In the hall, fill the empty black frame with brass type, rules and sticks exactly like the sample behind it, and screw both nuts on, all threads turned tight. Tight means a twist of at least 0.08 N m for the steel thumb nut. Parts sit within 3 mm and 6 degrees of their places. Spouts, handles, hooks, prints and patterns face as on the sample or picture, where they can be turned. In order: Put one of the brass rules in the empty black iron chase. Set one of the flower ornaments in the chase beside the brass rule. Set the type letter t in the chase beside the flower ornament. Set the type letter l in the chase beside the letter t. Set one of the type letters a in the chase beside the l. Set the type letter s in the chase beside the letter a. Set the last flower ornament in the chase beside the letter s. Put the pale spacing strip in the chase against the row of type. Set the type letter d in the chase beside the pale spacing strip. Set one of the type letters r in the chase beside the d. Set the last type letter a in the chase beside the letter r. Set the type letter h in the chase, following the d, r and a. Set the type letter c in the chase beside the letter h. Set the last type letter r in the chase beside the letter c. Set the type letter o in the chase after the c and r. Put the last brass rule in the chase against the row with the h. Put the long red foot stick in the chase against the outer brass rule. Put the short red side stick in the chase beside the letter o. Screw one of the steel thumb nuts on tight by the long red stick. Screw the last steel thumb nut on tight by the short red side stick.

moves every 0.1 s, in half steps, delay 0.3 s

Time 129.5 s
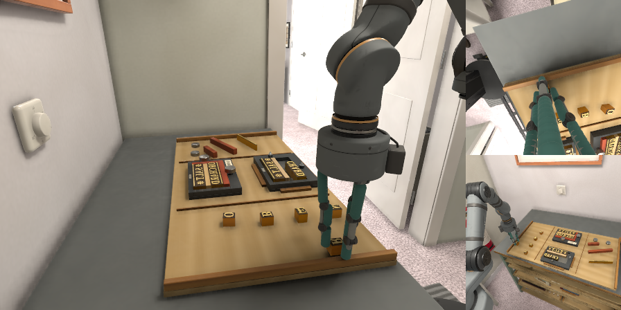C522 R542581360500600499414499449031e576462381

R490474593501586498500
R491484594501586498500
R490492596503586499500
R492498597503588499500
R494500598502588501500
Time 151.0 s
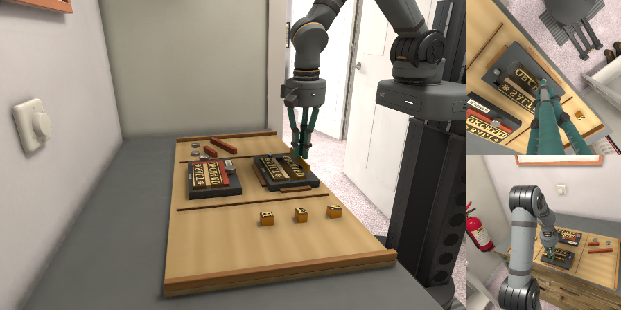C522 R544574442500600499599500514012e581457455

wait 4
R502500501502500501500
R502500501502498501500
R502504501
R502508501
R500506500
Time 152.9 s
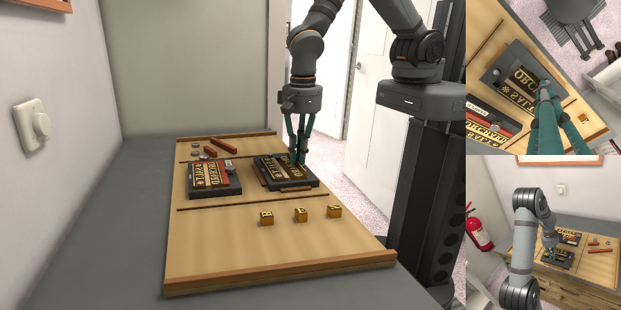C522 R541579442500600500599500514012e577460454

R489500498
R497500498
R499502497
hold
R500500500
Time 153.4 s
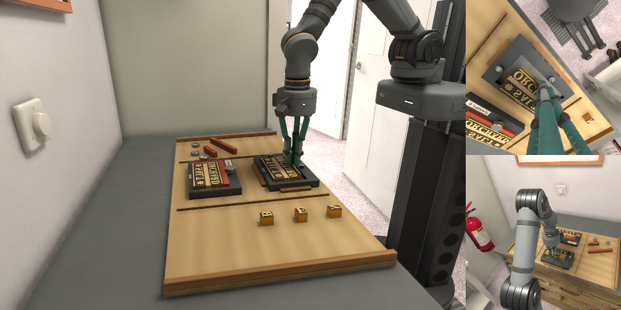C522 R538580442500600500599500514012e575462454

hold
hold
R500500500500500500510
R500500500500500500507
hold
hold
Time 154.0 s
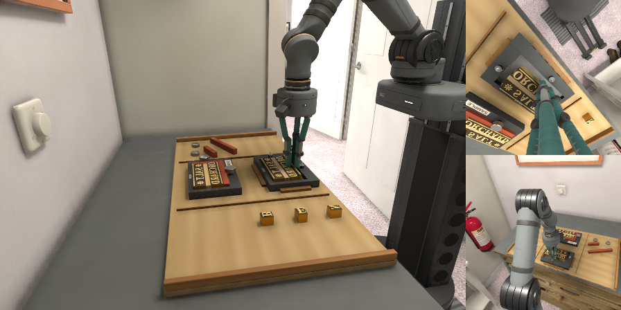C522 R538580441499600500599501514013e575462454

R499494502
R498482503
R488474516500496500500
R473478535500492500500
R451488560500488500519
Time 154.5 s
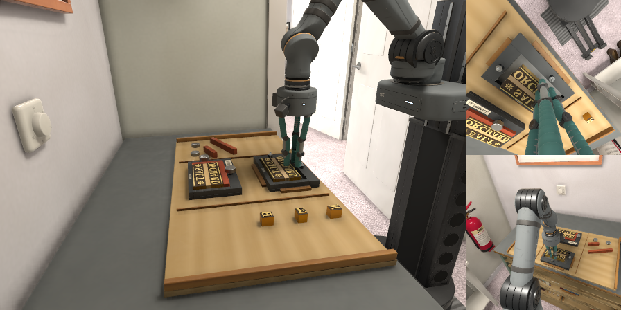C522 R538578442499600500599501514020e576461455

R434496582500482500500
R423500596500480500500
R420502602500480500500
R420502602500478500500
R419504603500478500500
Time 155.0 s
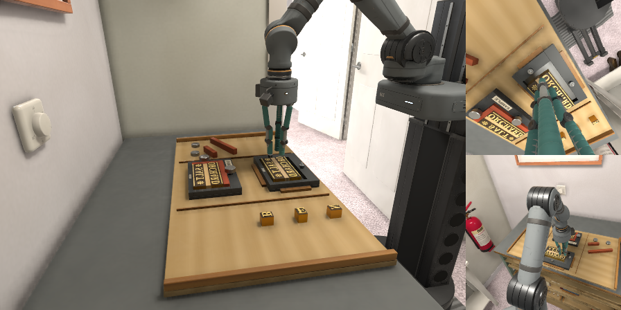C522 R524575459499600500596501527031e568462467

R419508603500478500500
R419514603500478500500
R424520595499480502500
R433522584499482502500
R450516561501486503500
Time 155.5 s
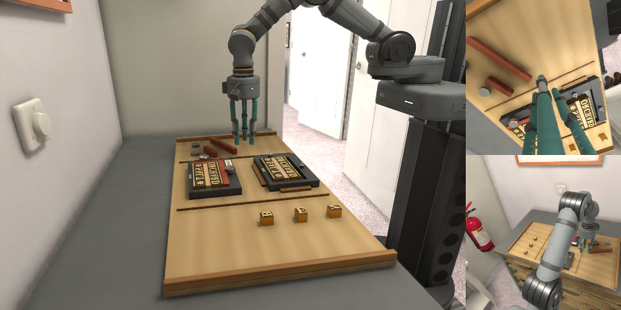C522 R502577487501600500588500547039e552473487

R470510536501492503500
R486504513
hold
hold
hold
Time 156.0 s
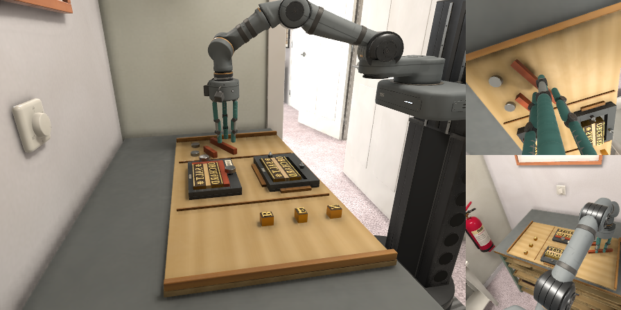C522 R490581501500600499583500556039e544484498

R498504499
R495508497499500502500
R495510497
R498510499
hold
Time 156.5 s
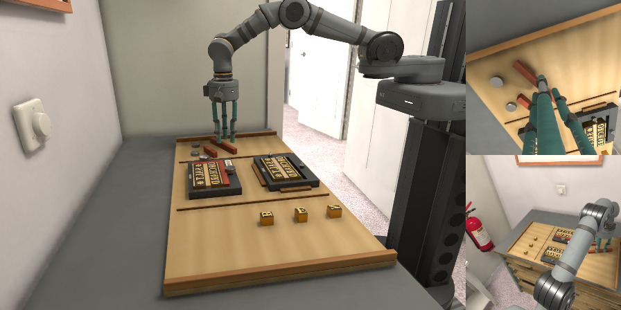C522 R490581500499600499583501556039e544484498

R501504498
hold
hold
R500500500500498500481
hold
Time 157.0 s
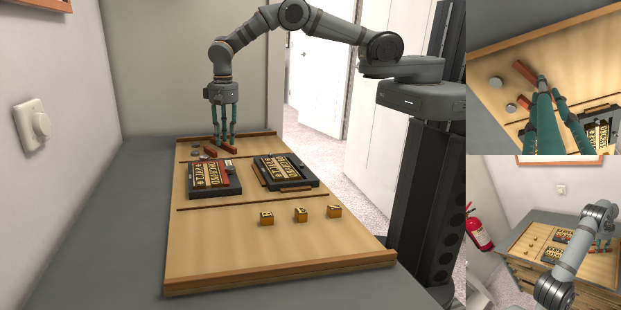C522 R490583500499600499583501556039e544485498

R500500500500500500500
hold
hold
hold
hold
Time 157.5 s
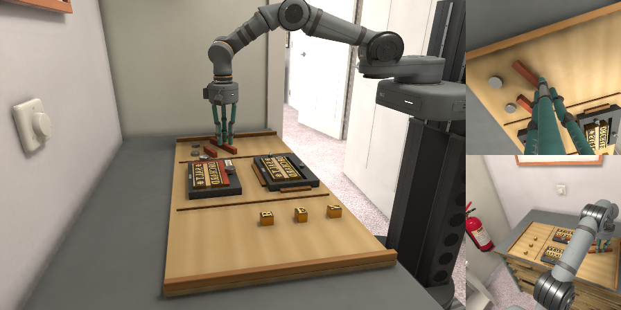C522 R490583500499600499583501556026e544485498

hold
R505492496500502500500
R513480486500504500500
R530460464502508501500
R550446441503512499500
R570448420503516499500
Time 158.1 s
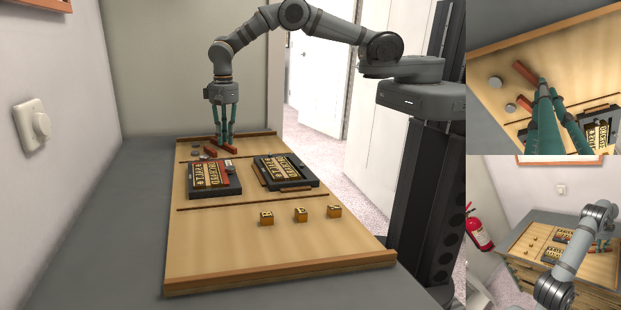C522 R490582500499600499583501555025e545482497

R580464410501520498500
R585482406501520498500
R586494404501522498500
R586502404501522498500
R586504404501520498500
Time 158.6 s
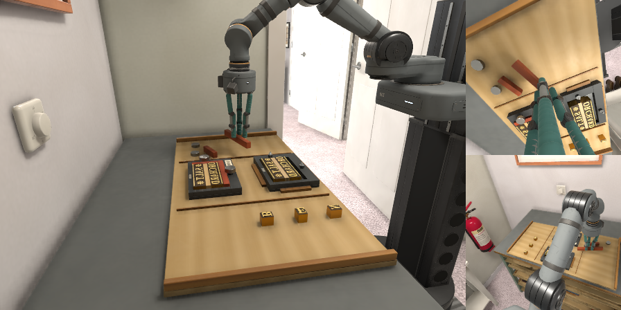C522 R507571481498600500590502543025e560465481

R584506403503520499500
R582508407503520499500e557490427
R572510417500518500500
R560510433500516500500
R538508459500510500500
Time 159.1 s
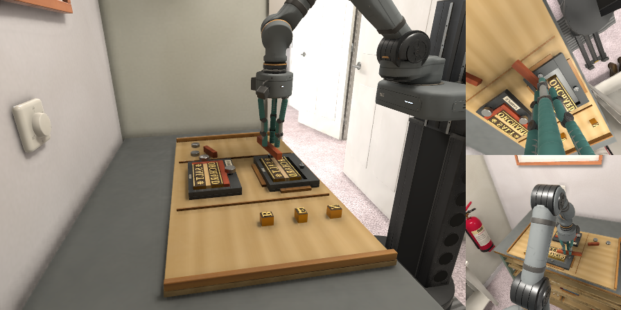C522 R530572455498600502597502524025e575458461

R518504481500506500500
R507502492
hold
hold
hold
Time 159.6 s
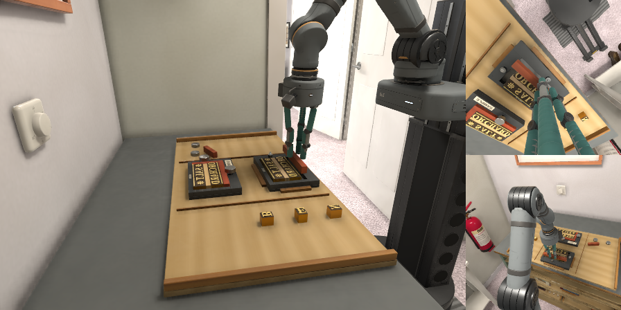C522 R542574443498600503599502514025e582457454

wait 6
R502500501501500498500
R503502502
R501508503499498497500
R499514502
R497514501500500500500
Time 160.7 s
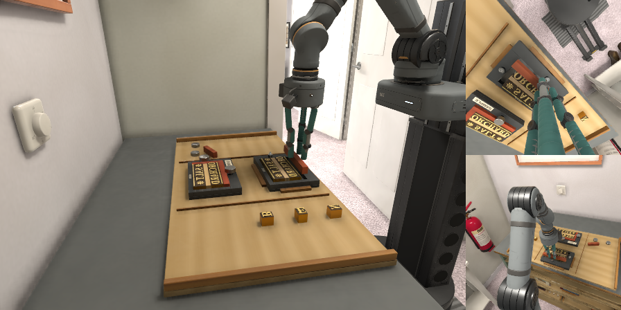C522 R542574443498600503599501514025e581458454

R497512498
R498510499
R498508499
R499504497
R500502496
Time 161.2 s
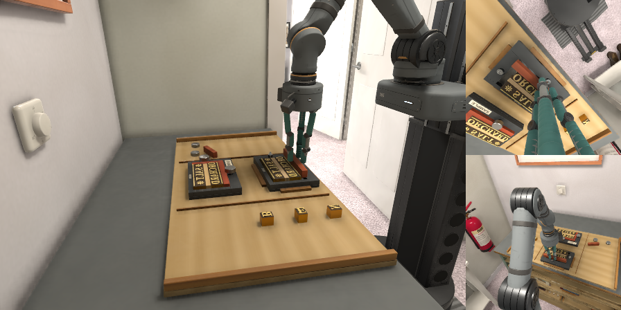C522 R541577443499600503599500514025e579460453

R499502497497500501500
R499504502493500500500
R499506502
R501506503498500499500
R502506501
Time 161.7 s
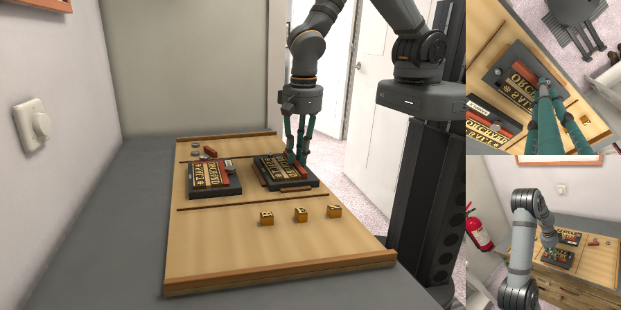C522 R541578442499600502599501514025e578460454

R502506501
hold
hold
R500500500500500500510
R500500500500500500507
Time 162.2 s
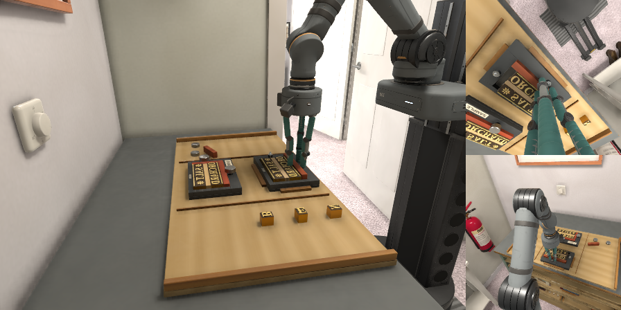C522 R542580443499600500599501514025e577461454

hold
hold
hold
R494498503500498500500
R485494510
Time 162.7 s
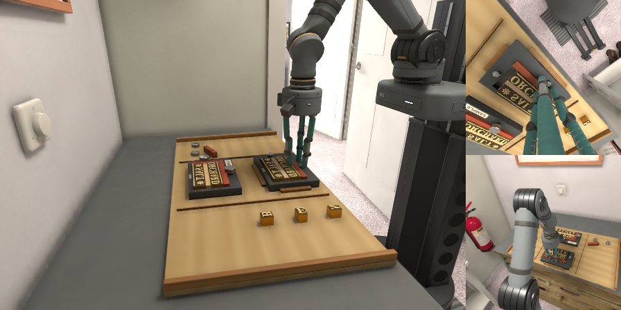C522 R542580443499600500599501514032e578460455

R463484527500494500500
R439478545500490500500
R417480563498486499500
R405488572497482501507
R398494575499482502500
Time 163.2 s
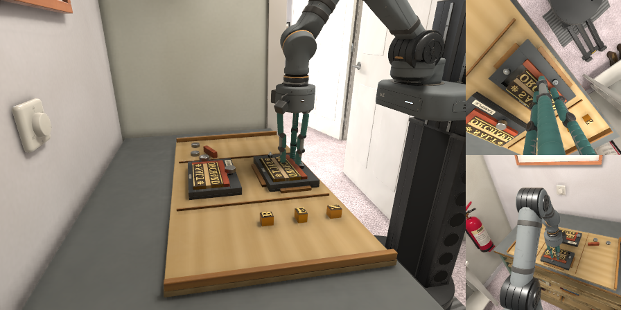C522 R534577448499600500598501519032e574461459

R398498575499482502500
R398502575499482502500
R397506577500482504500
R397512574500482504500
R400518572500482504500
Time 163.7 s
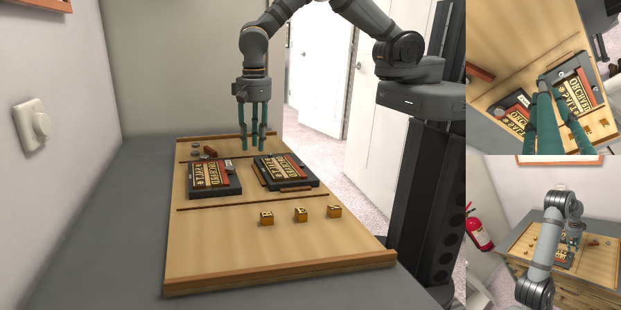C522 R507575468499600499594501535039e557470475

R410520563498486503500
R425520553498488503500
R450514534500492504500
R473506514
R487500502501498503500
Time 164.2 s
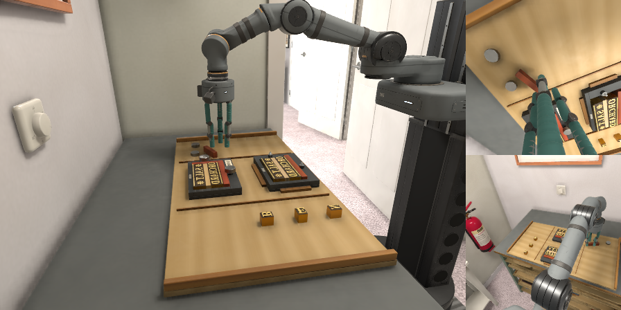C522 R482579486498600498587503549039e541492490

hold
hold
hold
R498504496
R498508496499500502500
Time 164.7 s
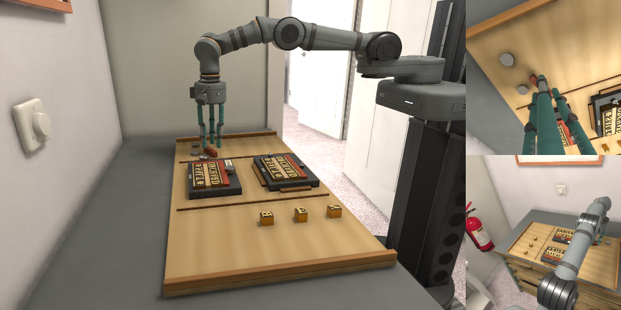C522 R479580488497600498586504551039e539498493

R498512496
R499512497
hold
R500504500
hold
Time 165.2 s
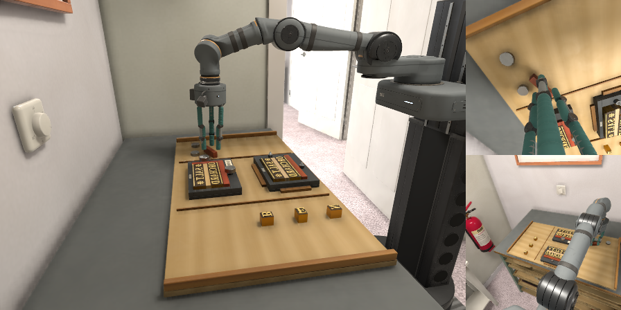C522 R479583487496600497586504551039e539499492

hold
R499500502500500500480
hold
hold
hold
hold
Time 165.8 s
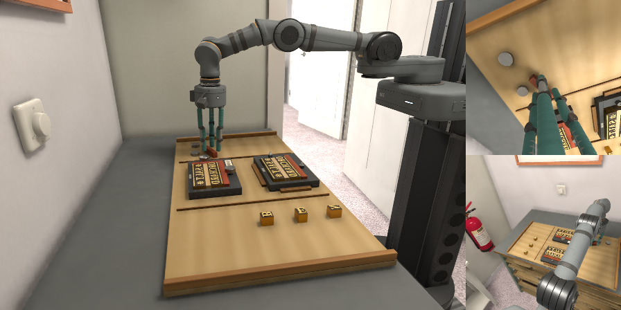C522 R479583487496600497586504551036e539499492

hold
hold
hold
hold
hold
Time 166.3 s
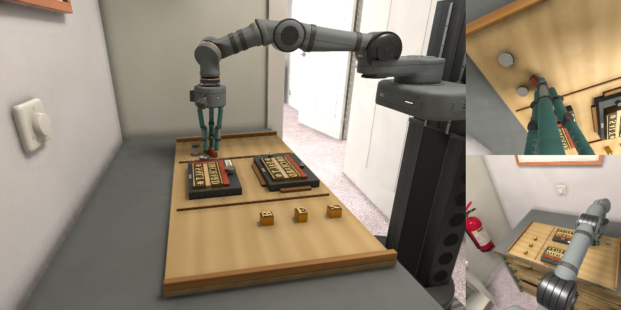C522 R479583487496600497586504551025e539499492

R505490496500496500500
R515476490500488500500
R538454478500472500500
R563440467501456498500
R585452453501440498500
R599476444501430498500
R606492441502424497500
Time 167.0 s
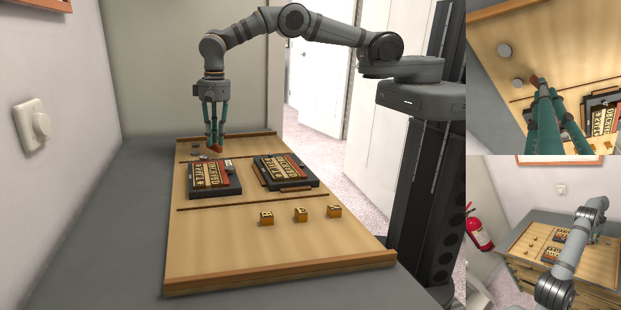C522 R486574483496600497574505567025e545483489

R608498442502424497500
R602502444500426496500
R596502447499432497500
R573506459499448497500
R548508473499464497500
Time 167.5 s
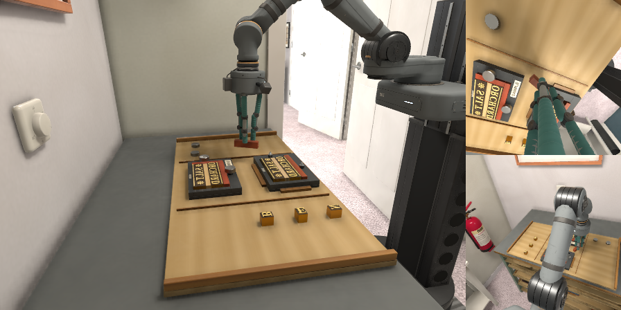C522 R513571468498600496515504599025e561462479

R524514486499482497500
R509518496
R503512499
R500504500500500500500
hold
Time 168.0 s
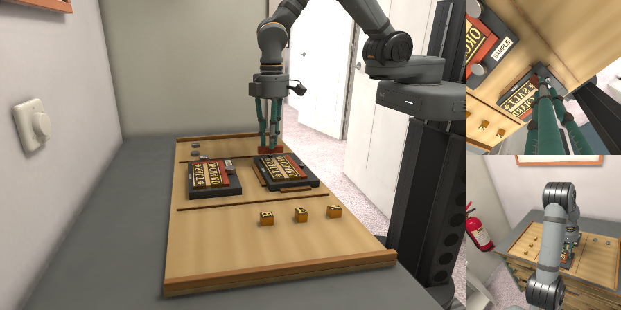C522 R525574462500600495486505599025e565458475

hold
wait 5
R501500503504500500500
R502500504509500501500
R502504501
R501510498
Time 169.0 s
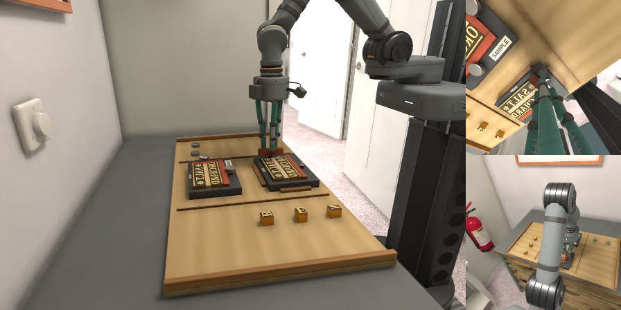C522 R525574462500600496486504599025e565459474

R501512498
R503512495
R505508496
R506506497
hold
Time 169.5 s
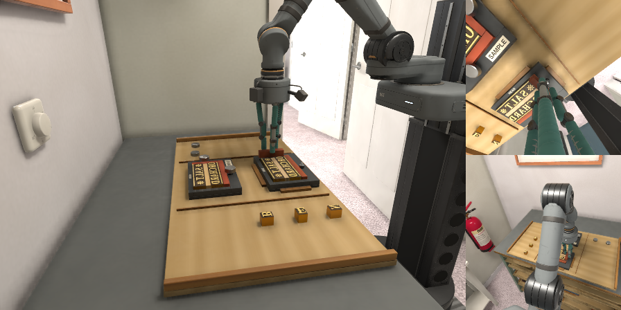C522 R525576462500600499486501599025e565460472

R501502498
R501506498
R500508500
R500508500
R499508502
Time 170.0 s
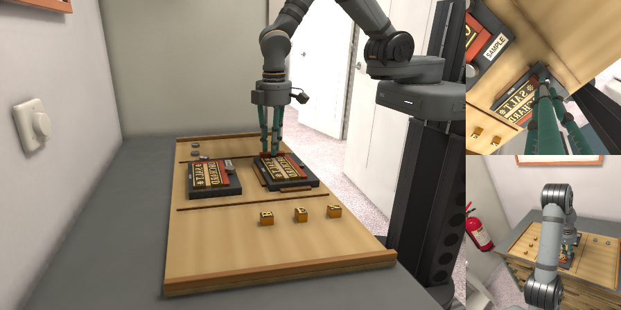C522 R526578461499600499486501599025e564460472

R499506502
R500504500
R500502500
hold
hold
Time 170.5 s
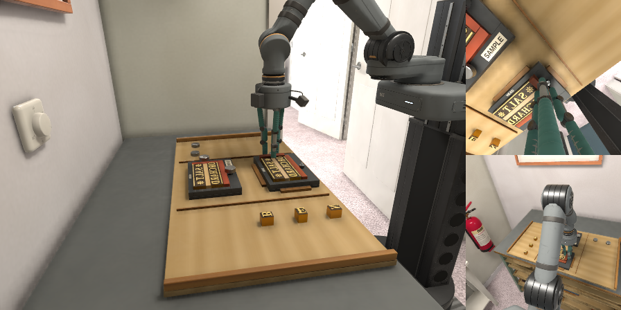C522 R526580461500600499486501599025e563461472

R500500500500500500510
R500500500500500500507
hold
hold
R497492501
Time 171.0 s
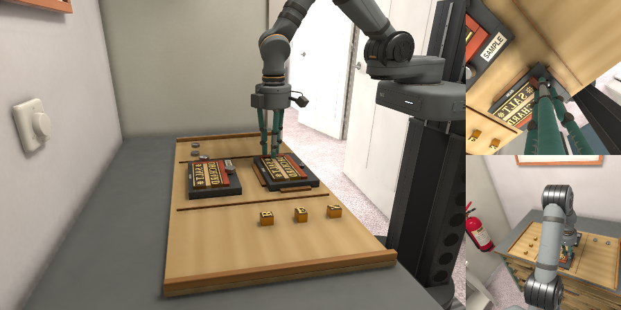C522 R526580461500600499486501599032e563461472

R495478501500498500500
R481474510501496503500
R456480520500490504500
R425490533500484507505
R398498545501478510500
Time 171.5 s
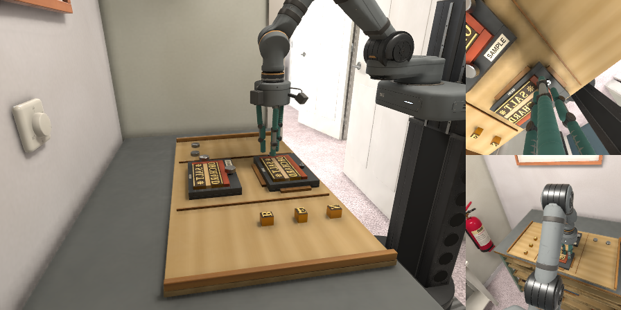C522 R524576462499600499484500599032e564460473

R382500552502474513500
R377500553501474514500
R376506555501474514500
R375516552503474515500
R383524550503474515500
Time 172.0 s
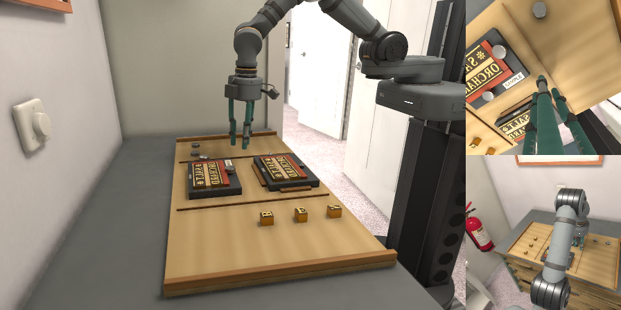C522 R497575473490599499465497594037e553469482

R396528544503478515500
R417524535502484513500
R449518519502490508500
R474510508501494505500
hold
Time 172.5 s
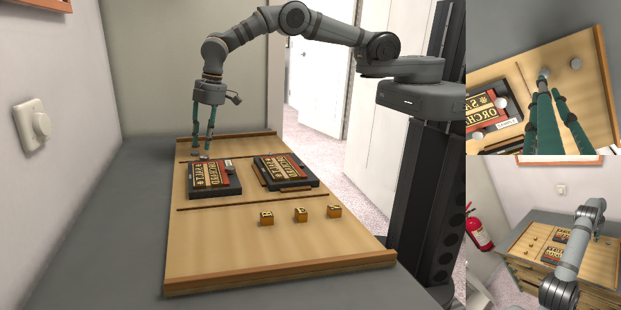C522 R469580486480598498447491584037e540493492

hold
hold
hold
R497508498
R498514496499500502500
